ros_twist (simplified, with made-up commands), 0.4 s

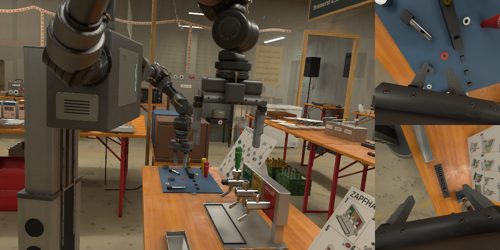R 437 -360 1170, 0 0 -100, 99 17 0, 110. L 255 558 853, 0 0 -100, 93 -37 0, 41. Base. Camera 409 -989 1287, -8 99 -15, 99 9 7

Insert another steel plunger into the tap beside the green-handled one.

right_twist: {linear: {x: 0.000, y: 0.000, z: 0.000}, angular: {x: 0.00, y: 0.00, z: 0.00}}
right_gripper: {position: 0.110}
left_twist: {linear: {x: -0.053, y: 0.112, z: 0.005}, angular: {x: -0.01, y: 0.01, z: -1.96}}
left_gripper: {position: 0.041}
cmd_vel: {linear: {x: 0.000, y: 0.000}, angular: {z: 0.000}}
